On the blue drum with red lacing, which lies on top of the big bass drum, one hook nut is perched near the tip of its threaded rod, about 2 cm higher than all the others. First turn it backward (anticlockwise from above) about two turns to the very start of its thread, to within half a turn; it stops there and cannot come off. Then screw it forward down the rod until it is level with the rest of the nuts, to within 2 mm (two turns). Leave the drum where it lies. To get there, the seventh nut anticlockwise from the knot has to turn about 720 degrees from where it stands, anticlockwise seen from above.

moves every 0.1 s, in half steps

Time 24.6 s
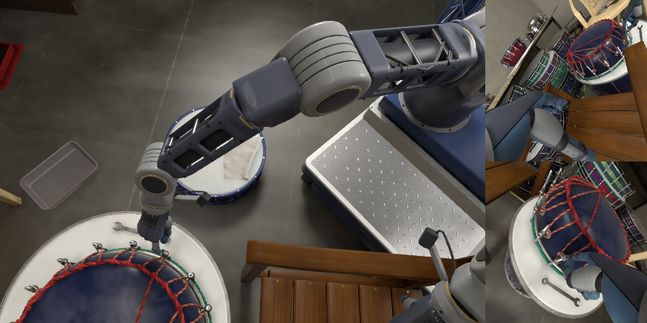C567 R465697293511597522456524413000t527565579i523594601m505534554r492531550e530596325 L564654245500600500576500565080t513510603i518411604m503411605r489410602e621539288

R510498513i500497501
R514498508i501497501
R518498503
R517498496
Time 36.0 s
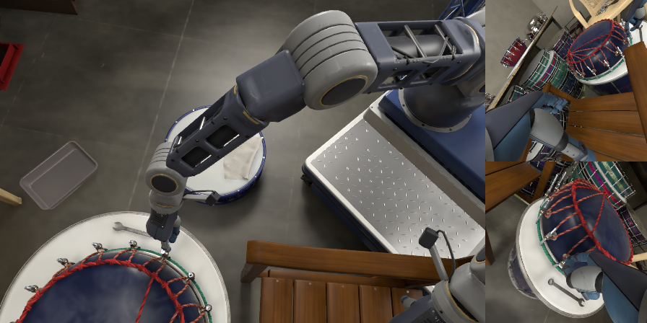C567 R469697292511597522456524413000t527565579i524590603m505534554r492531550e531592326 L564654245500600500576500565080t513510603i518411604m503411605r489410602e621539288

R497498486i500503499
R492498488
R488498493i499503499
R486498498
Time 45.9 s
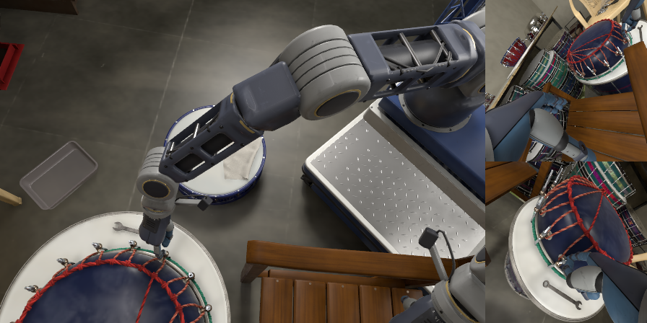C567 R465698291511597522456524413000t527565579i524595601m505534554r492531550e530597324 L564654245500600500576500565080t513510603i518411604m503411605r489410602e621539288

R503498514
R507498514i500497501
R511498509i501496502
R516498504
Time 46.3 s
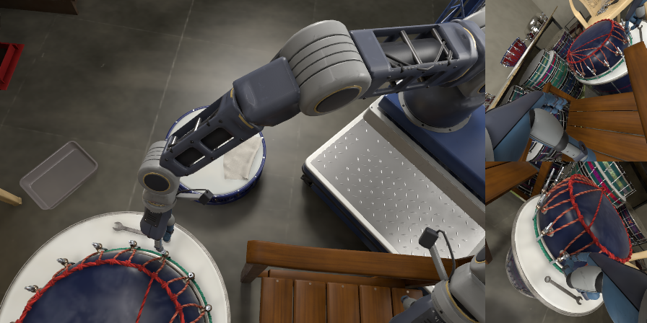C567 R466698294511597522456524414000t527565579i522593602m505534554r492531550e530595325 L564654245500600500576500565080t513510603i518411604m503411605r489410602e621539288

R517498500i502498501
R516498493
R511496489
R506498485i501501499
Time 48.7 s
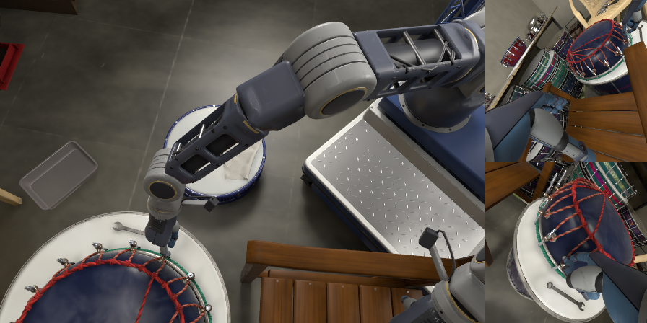C567 R468698290511597522457524413000t527565579i526589603m505534554r492531550e531595323 L564654245500600500576500565080t513510603i518411604m503411605r489410602e621539288

R485496500i499503499
R485496509i499503499
R490498515i498501500
R495498517i497499500
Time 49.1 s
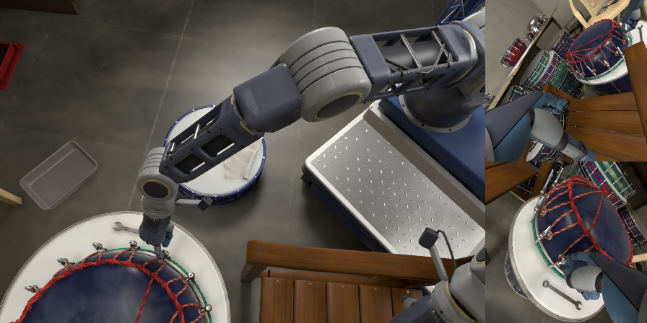C567 R465698290511597522457524413000t527565579i526595601m505534554r492531550e530597324 L564654245500600500576500565080t513510603i518411604m503411605r489410602e621539288

R500500515i497497501
hold
Ri500498501
Ri501498501
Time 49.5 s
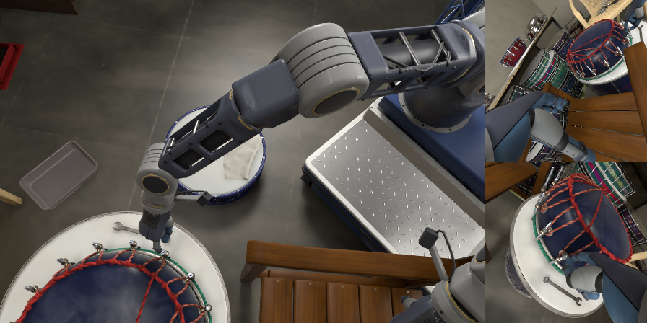C567 R465698293511597522456524413000t527565579i523594601m505534554r492531550e530597325 L564654245500600500576500565080t513510603i518411604m503411605r489410602e621539288

R502496501i501497501
R504496502i501497501
R509498506
R512500507i502498501
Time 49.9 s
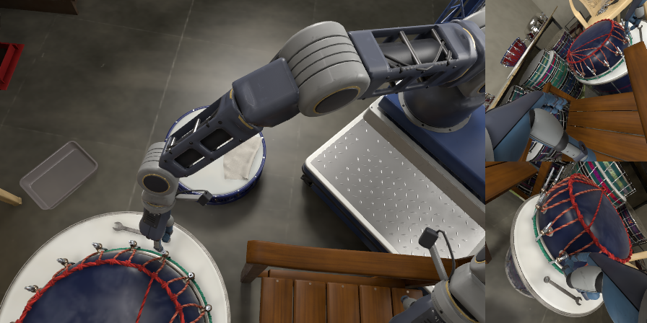C567 R465698293511597522456524413000t527565579i523591602m505534554r492531550e530596325 L564654245500600500576500565080t513510603i518411604m503411605r489410602e621539288

R516498504
R518498499i502500500
R516498493i502501500
R510498491i500502499
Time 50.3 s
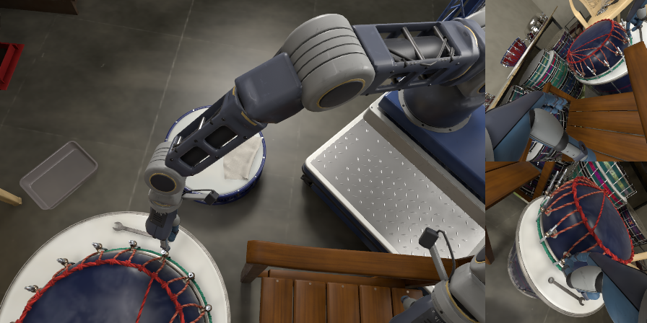C567 R469698293511597522456524413000t527565579i525591603m505534554r492531550e531594326 L564654245500600500576500565080t513510603i518411604m503411605r489410602e621539288

R505498487
R500498485
R494498489
R490498492
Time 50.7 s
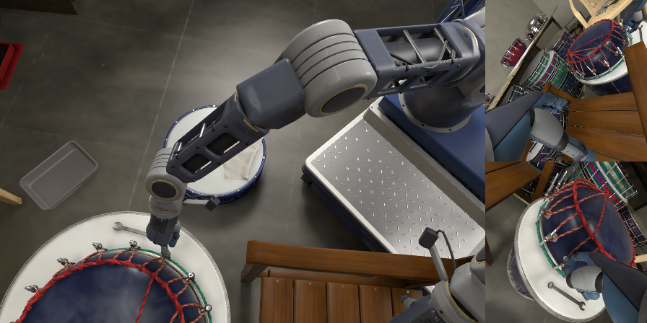C567 R469699291511597522456524413000t527565579i525591602m505534554r492531550e531594324 L564654245500600500576500565080t513510603i518411604m503411605r489410602e621539288

R486498497
R485498500i498502500
R486498507
R490498513i497499501
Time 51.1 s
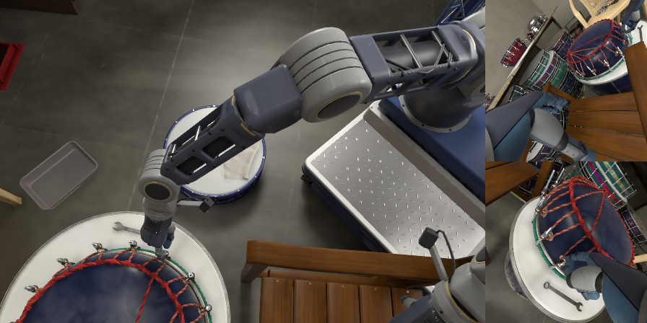C567 R466699290511597522457524413000t527565579i525595601m505534554r492531550e530597324 L564654245500600500576500565080t513510603i518411604m503411605r489410602e621539288

R496498516i498498501
R502498516i499498501
R507498514
R513498512i501498501
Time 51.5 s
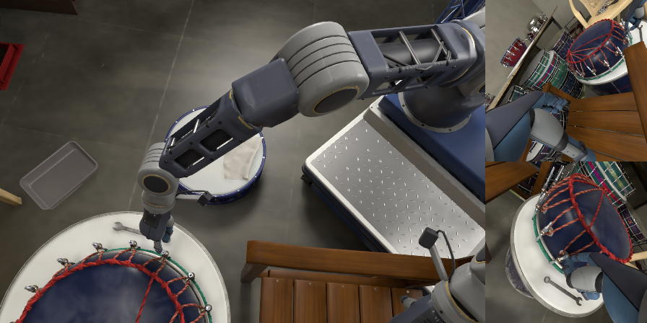C567 R465699293511597522456524413000t527565579i522595601m505534554r492531550e530596326 L564654245500600500576500565080t513510603i518411604m503411605r489410602e621539288

R516498504
R518498499i502499500
R516498492i502499500
R512496487i503499500
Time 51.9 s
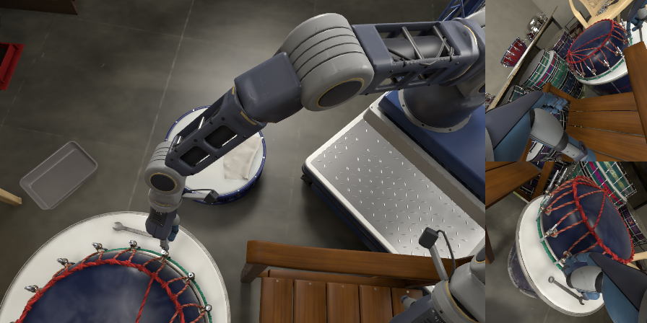C567 R468699294511597522456524413000t527565579i523592603m505534554r492531550e531594326 L564654245500600500576500565080t513510603i518411604m503411605r489410602e621539288

R506496485i502500499
R502498486
R494498487i501503499
R490498492i500502500
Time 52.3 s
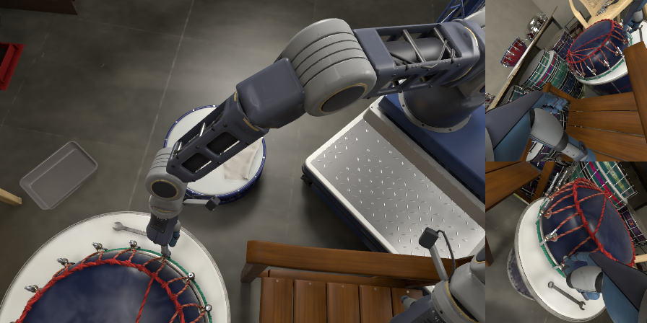C567 R469699291511597522456524413000t527565579i525590602m505534554r492531550e531594324 L564654245500600500576500565080t513510603i518411604m503411605r489410602e621539288

R486498497i499501500
R486498503i498501500
R486498507
R488498513i497499500
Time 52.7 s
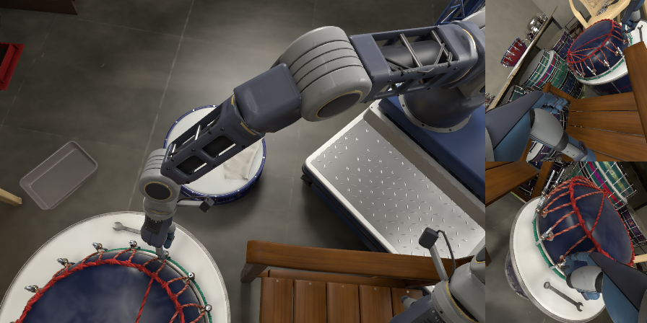C567 R466699290511597522457524413000t527565579i526595601m505534554r492531550e530597324 L564654245500600500576500565080t513510603i518411604m503411605r489410602e621539288

R496498516
R504500517i498497501
R509498515i500497501
R511498511
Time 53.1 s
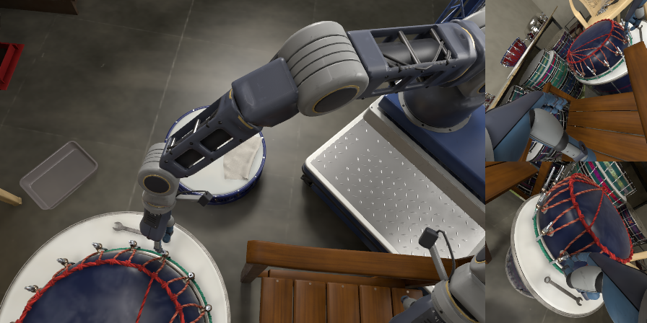C567 R465699293511597522456524413000t527565579i522594601m505534554r492531550e530596326 L564654245500600500576500565080t513510603i518411604m503411605r489410602e621539288

R515498506i501497501
R517498500i502498501
R516498492i502498501
R511498489i501501500
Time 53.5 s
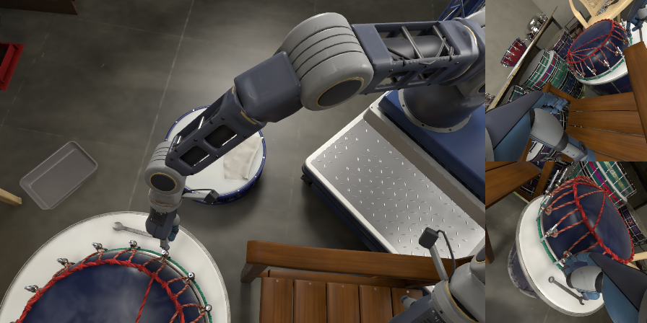C567 R469699294511597522456524413000t527565579i524590603m505534554r492531550e530594326 L564654245500600500576500565080t513510603i518411604m503411605r489410602e621539288

R505498487
R500496485i500503499
R494496487
R490498492
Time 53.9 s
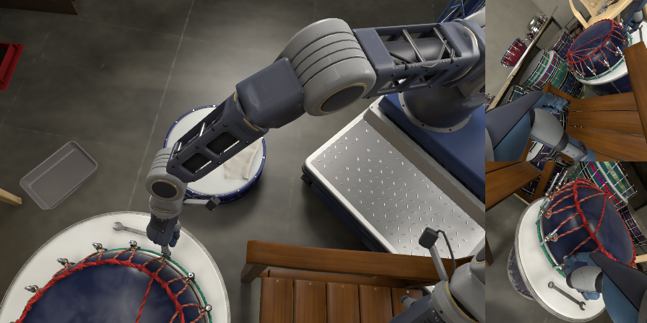C567 R469699291511597522457524413000t527565579i524591603m505534554r492531550e531594324 L564654245500600500576500565080t513510603i518411604m503411605r489410602e621539288

R486498497
R485498500i499502499
R486498507
R490498513i498499500
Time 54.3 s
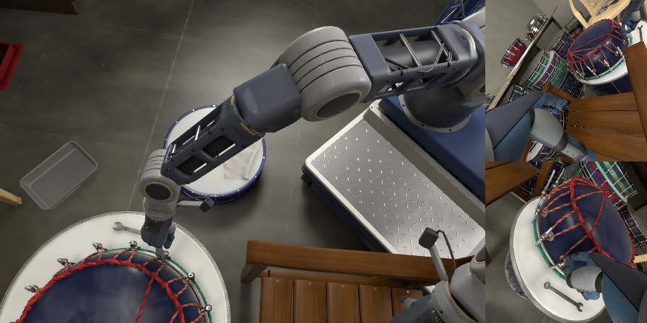C567 R466699290511597522457524413000t527565579i525595601m505534554r492531550e530597324 L564654245500600500576500565080t513510603i518411604m503411605r489410602e621539288

R495498517
R500498515i499498501
R503498510i500496502
Ri501498501
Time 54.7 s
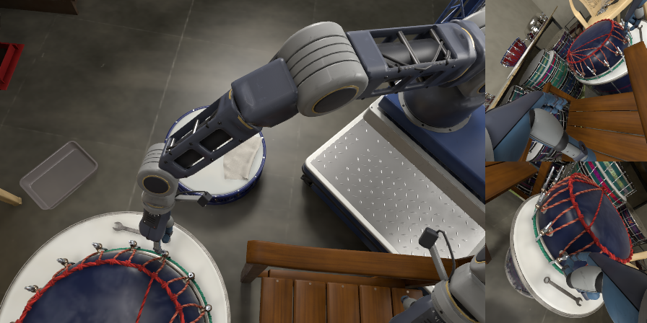C567 R465699293511597522456524413000t527565579i523595601m505534554r492531550e530597326 L564654245500600500576500565080t513510603i518411604m503411605r489410602e621539288

Ri501497502
Ri501497501
R502498501i501497501
R507498505e504496495
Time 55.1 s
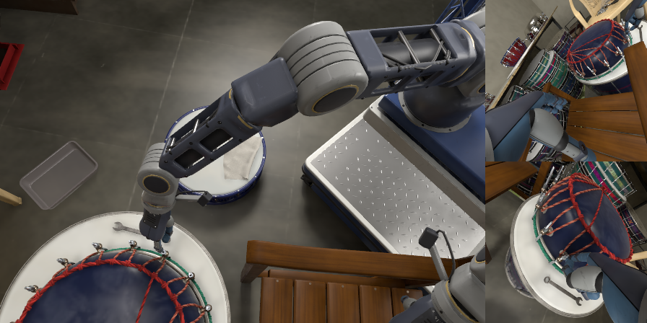C567 R465699293511597522456524413000t527565579i523592602m505534554r492531550e530597326 L564654245500600500576500565080t513510603i518411604m503411605r489410602e621539288

R512500507i502499500
R516498504
R517498500
R515498495i501501500
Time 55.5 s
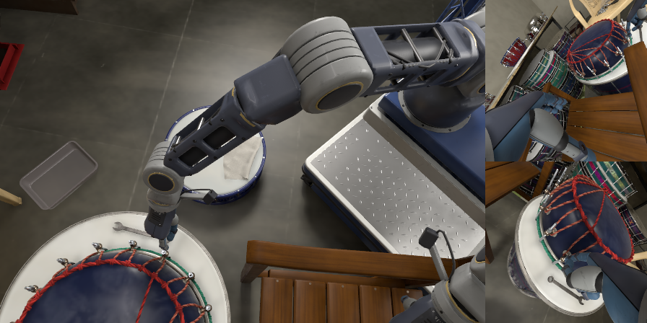C567 R468699294511597522456524413000t527565579i525590602m505534554r492531550e531594326 L564654245500600500576500565080t513510603i518411604m503411605r489410602e621539288

R510498491i500502500
R505498487
R500498485
R494498487
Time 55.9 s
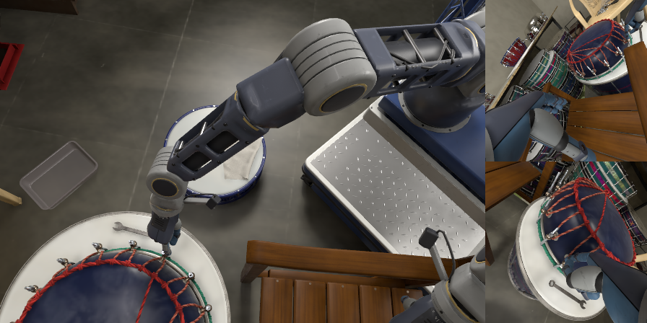C567 R469699292511597522456524413000t527565579i525592603m505534554r492531550e531594324 L564654245500600500576500565080t513510603i518411604m503411605r489410602e621539288

R491498490i499501499
R487498495
R484498502i498502499
R485496509
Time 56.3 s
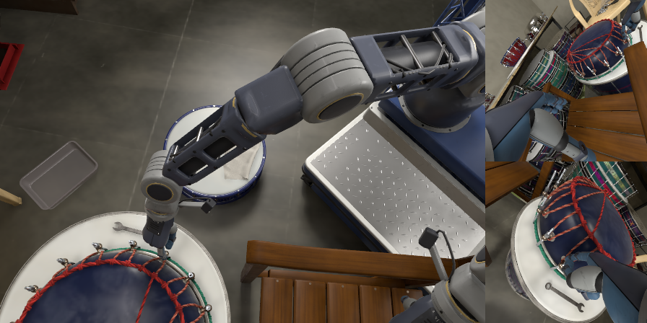C567 R467699290511597522457524413000t527565579i525594601m505534554r492531550e531597323 L564654245500600500576500565080t513510603i518411604m503411605r489410602e621539288

R490498513
R496498516i498497501
R502498516
R509498515i500496501
